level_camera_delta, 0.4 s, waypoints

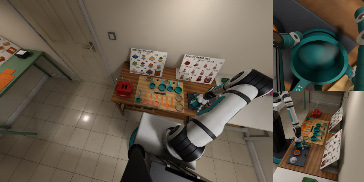R 632 910 340, 0 100 0, -85 0 53, 96, tips 0 -56 147, 94 -31 143, 33 45 147, -33 45 146, -93 -30 143. Base. Camera 963, 0 88 47, 100 0 0

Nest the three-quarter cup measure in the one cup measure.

R500500500500501500512t500495500i513496491m503505500r497505500l485495490 B500500500
